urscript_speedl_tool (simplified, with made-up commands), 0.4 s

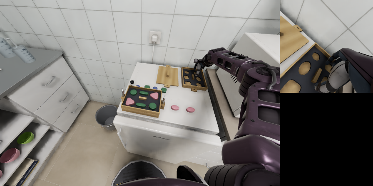R 382 440 560, -1 100 -1, 20 1 98, 35, tips 13 6 105, 13 72 105, 6 36 62, -8 34 55, -18 33 50. Base. Camera 514, 0 77 64, 100 0 0

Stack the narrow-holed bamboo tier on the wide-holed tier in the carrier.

speedl(in_tool([-0.010, 0.015, 0.005, -0.01, 0.00, 0.01]), a=5)
rq_move(144)
set_thumb([0.000, 0.000, 0.000])
set_index([0.000, 0.000, 0.000])
set_middle([0.000, 0.000, 0.000])
set_ring([0.000, 0.000, 0.000])
set_little([0.000, 0.000, 0.000])
set_base([0.000, 0.000, 0.000])
